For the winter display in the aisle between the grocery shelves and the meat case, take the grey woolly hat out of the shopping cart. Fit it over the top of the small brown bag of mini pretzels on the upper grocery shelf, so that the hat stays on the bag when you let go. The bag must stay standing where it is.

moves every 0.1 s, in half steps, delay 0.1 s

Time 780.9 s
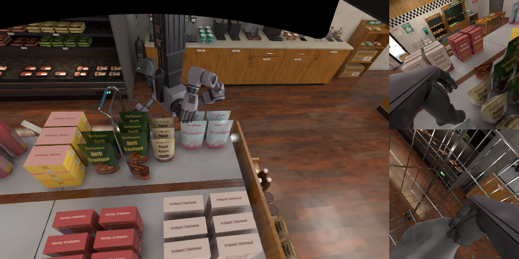C548 R363914667505600505460498591001t515534625i521550625m505551626r489547622l472548609e432821669 L494684438476597509503492600050t515486625i523421626m505420625r486420622l465420609e547693498

R474462480501464506500
R474462480503466507500
R476462480503466507500
R474462478501464506500
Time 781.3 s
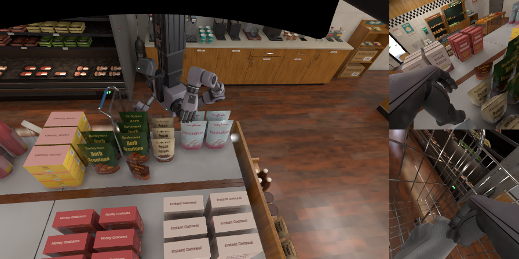C548 R357906663499600507437494578001t516534625i521550625m505550626r489547622l472548609e433815674 L494684438477597509503492600050t515486625i523421626m505420625r486420622l465420609e547693498

R476462480501464506500
R476462480500466508500
R476462480500466508500
R474462480503464507500t504541479
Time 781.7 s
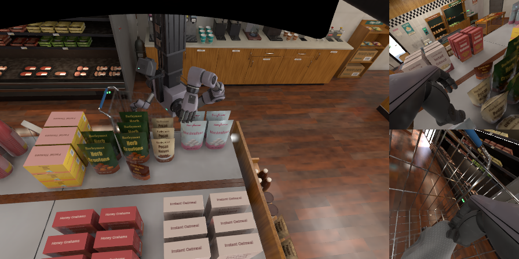C548 R352898659492599507420490559001t516534625i521550626m505550626r489547622l472548609e430807680 L494684438477597509503492600050t515486625i523421626m505420625r486420622l465420609e547693498

R474462480503464507500
R474462480501464506500
R477466483501468506500
R481470486501474504500
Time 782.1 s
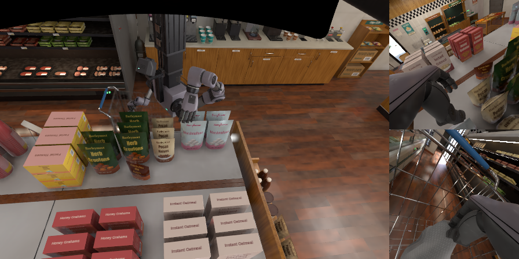C548 R346890654486599506408485536001t517534625i521550626m505550626r489547622l472548609e423797687 L495684438477597509503492600050t515486625i523421626m505420625r486420622l465420609e547693498

R486480489499482504500
R492488492500488502500
R497494497500492500500
R498498498
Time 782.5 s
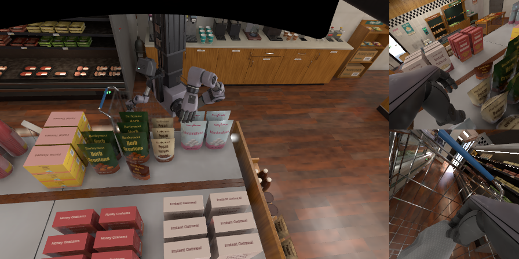C548 R343886652483598504405483524001t517534625i521551626m505550626r489547622l472548609e414788690 L494684438477597509503492600050t515486625i523421626m505420625r486420622l465420609e547693498

hold
hold
hold
R500498500 L500498500
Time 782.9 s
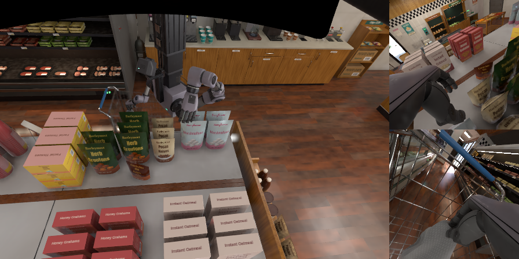C548 R343886652483599504404483523001t517534625i521551626m505550626r489547622l472548609e413787690 L494684438477597509503492600050t515486625i523421626m505420625r486420622l465420609e547693498

R500492500e504494499 L500492500e500492500
R500482500e504486499 L500482500e500482500
R500472500e504476499 L500474500e502474500
R500464502e502466500 L500466500e500466500
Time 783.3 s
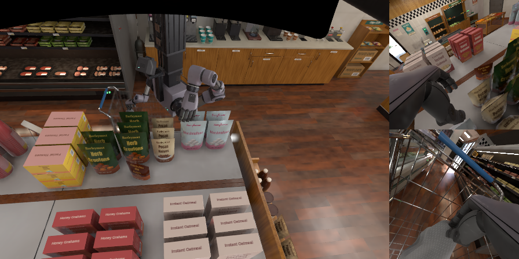C548 R343883652483599504404483523001t517534625i521551626m505550626r489547622l472548609e413785690 L495682438477597509503492600050t515486625i523421626m505420625r486420622l465420609e546691498

R500454502e498454502 L500456500e498456500
R500448500e489442502 L500448500e494450501
R500444500e479434504 L500444500e491448502
R500448500e483440502 L500448500e494452501
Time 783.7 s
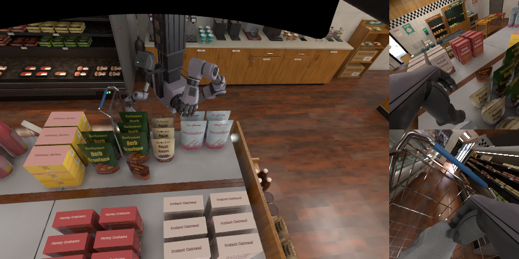C548 R343873652483599504404483523001t517534625i521551626m505550626r489547622l472548609e412775690 L495672438477597509503492600050t515486625i523421626m505420625r486420622l465420609e546682498

R500452500e496452501 L500454500e498456500
R500452500e496452501 L500452500e498454500
R500452500e498454500 L500454500e500454500
R500454500e502456500 L500454500e500454500
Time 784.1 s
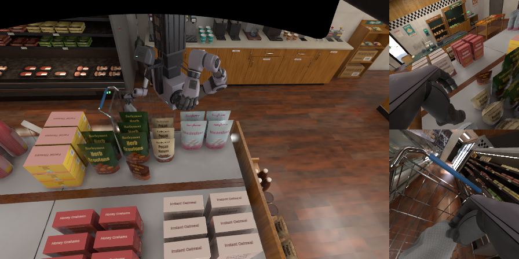C548 R343863652483599504404483523001t517534625i521551626m505550626r489547622l472548609e410763690 L495661438477597509503492600050t515486625i523421626m505420625r486420622l465420609e545672498

R500454500e502456500 L500454500e500454500
R500456500e500458500 L500456500e500456500
R498454502e498454500 L500456500e500456500
R500454500e500456500 L500456500e500456500
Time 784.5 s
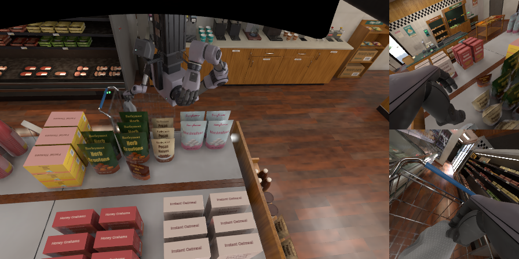C548 R343853652483599504404483523001t517534625i521551626m505550626r489547622l472548609e410754690 L494651438477597509503492600050t515486625i523421626m505420625r486420622l465420609e545662498

R500454500e504456501 L500454500e500454500
R500456500e506460499 L500456500e500456500
R500454500e502456500 L500454500e500456500
R500454500e500454500 L500454500e500456500
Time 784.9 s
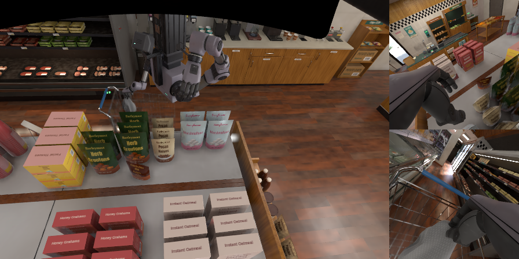C548 R343843652483599504404483523001t517534625i521551626m505550626r489547622l472548609e410744690 L494642438477597509503492600050t515486625i523421626m505420625r486420622l465420609e545652498

R500454500e500454500 L500454500e500454500
R500456502e502456500 L500456500e500456500
R500454500e500454500 L500454500e500454500
R500454500e502456500 L500456500e500456500
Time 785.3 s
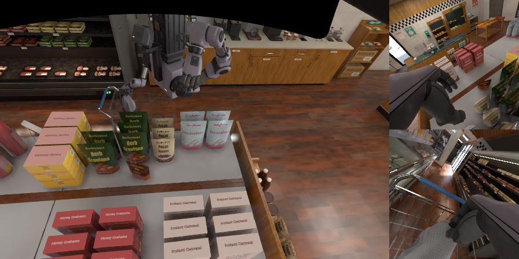C548 R343833652483599504404483523001t517534625i521551626m505550626r489547622l472548609e410734690 L495632438477597509503492600050t515486625i523421626m505420625r486420622l465420609e545642498

R500460500e513468499 L500462500e504460499
R500468500e526482495 L500468500e508464500
R502478500e517490496 L500478500e504476499
R500486500500500502500e504492501 L500488500
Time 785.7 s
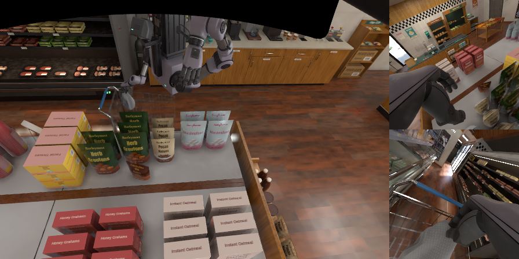C548 R343826652483599504404483523001t517534625i521551626m505550626r489547622l472548609e413727690 L494624438477597508503492600050t515486625i523421626m505420625r486420622l465420609e546633498

Re498496502
R500498500
hold
hold
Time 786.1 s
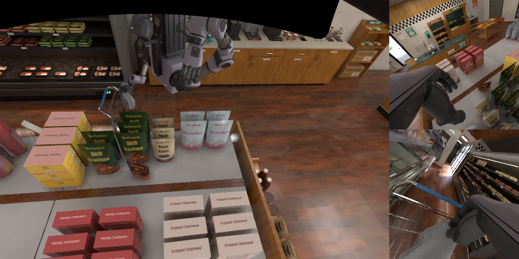C548 R343825652483598504404482524001t517534625i521551626m505550626r489547622l472548609e414726690 L495623438476597509503492600050t515486625i523421626m505420625r486420622l465420609e547632498

hold
hold
hold
R500500500
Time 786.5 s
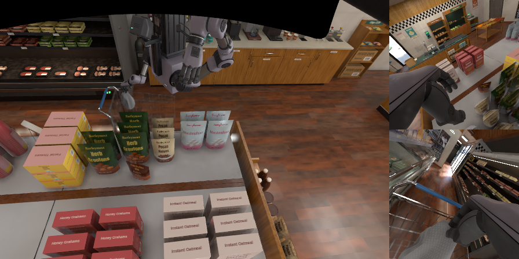C548 R343825652483598504404482523001t517534625i521551626m505550626r489547622l472548609e414726690 L495623438477597509503492600050t515486625i523421626m505420625r486420622l465420609e547632498

hold
hold
hold
hold
hold
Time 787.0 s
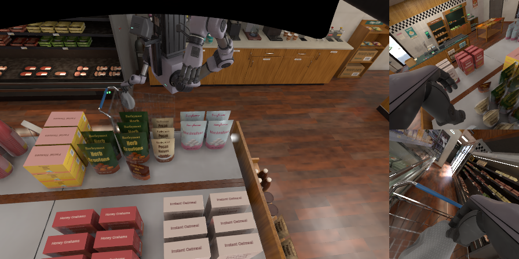C548 R343825652483598504404482523001t517534625i521551626m505550626r489547622l472548609e414727690 L494623438477597509503492600050t515486625i523421626m505420625r486420622l465420609e547632498

hold
hold
hold
hold
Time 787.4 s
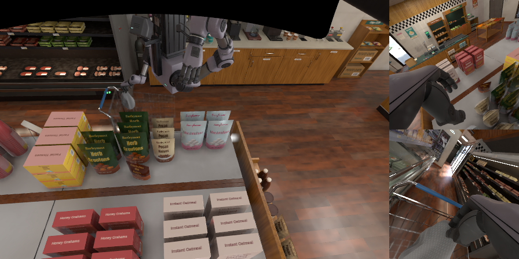C548 R343825652483598504404482523001t517534625i521551626m505550626r489547622l472548609e414726690 L494623438477597509503492600050t515486625i523421626m505420625r486420622l465420609e547632498

hold
R492496492502498498500
R482490480503498495500
R465482462504494491500
R456474447507490487500
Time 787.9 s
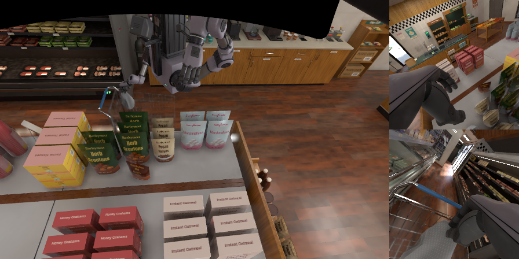C548 R341823649485599505404484522001t517534625i521551626m505550626r489547622l472548609e413727689 L495623438477597509503492600050t515486625i523421626m505420625r486420622l465420609e547632498

R451468434510484482500
R455464427509480477500
R463462426509476475500
R476464433507474477500
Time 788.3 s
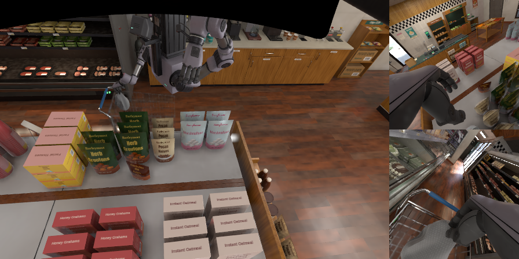C548 R331817636498599510400497509001t518534625i521551626m505550626r489547622l472548609e402729686 L494623438477597508503492600050t515486625i523421626m505420625r486420622l465420609e547632498

R486466433505472477500
R492466441505472479500
R500468443504470480500
R505468450504468482500
